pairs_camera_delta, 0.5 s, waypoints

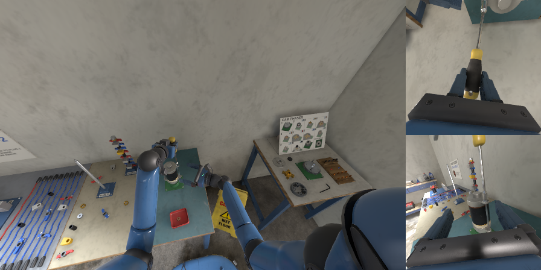R -99 211 813, -94 -17 29, 33 -66 67, 94. L -153 47 724, 16 -20 97, -98 -13 14, 32. Base. Camera 939, 0 -71 -70

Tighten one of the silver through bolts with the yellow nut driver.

R: position x=+0 y=+0 z=+0 | L: position x=-1 y=+2 z=+3 rotation rx=-0.2 ry=+12.6 rz=+12.0 grip=-32 | base forward=+0 left=+0 turn_left=+0.0
